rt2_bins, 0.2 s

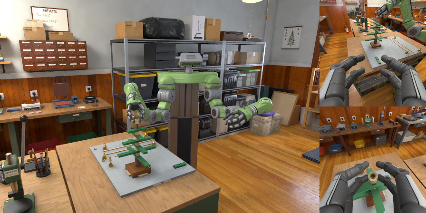R 614 -450 361, 83 13 -54, 15 -99 0, 15, tips 18 -16 147, 18 15 146, -18 17 147, -18 -17 147. L 632 99 321, 2 -92 -39, -100 -3 0, 38, tips 18 27 147, 18 -27 147, -18 -27 147, -18 27 147. Base. Camera 1832 -462 749, -96 11 -25, 12 99 0

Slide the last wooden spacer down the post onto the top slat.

0 127 128 125 128 128 128 224 128 128 128 128 128 128 128 128 128 128 129 128 128 128 128 128 128 128 179 128 128 128 128 128 128 128 128 128 128 128 128 128 128 128
